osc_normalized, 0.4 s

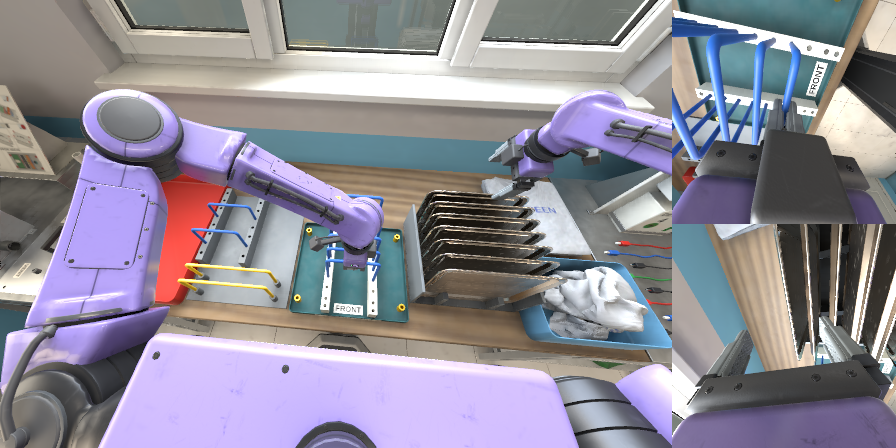R 553 -368 1114, 31 -1 -95, -95 1 -31, 94. L 349 -19 971, 1 0 -100, -100 0 -1, 8. Base. Head 5 58. Camera 119 6 1530, 53 5 -85, 9 -100 0

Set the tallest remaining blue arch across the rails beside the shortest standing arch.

[0.000, 0.000, 0.000, 0.000, 0.000, 0.000, -1.00, 0.002, 0.005, -0.051, 0.000, 0.000, 0.000, 0.51, 0.000, 0.000, 0.000, 0.000, 0.000]
